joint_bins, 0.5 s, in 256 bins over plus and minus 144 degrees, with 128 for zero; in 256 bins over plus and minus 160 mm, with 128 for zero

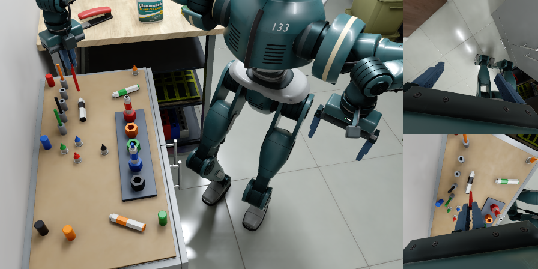R joints 118 76 -108 94 -83 99 119, 423 -455 229, 0 -1 -100, -98 20 0, 8. L joints -2 110 23 130 -62 92 -135, 298 320 276, 0 0 -100, 0 -100 0, 110. Torso joints 376. Base. Camera 938 322 939, -55 -33 -77, -55 83 4

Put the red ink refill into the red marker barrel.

133 125 128 147 136 128 144 0 128 128 128 128 128 128 128 255 127 128 128 128
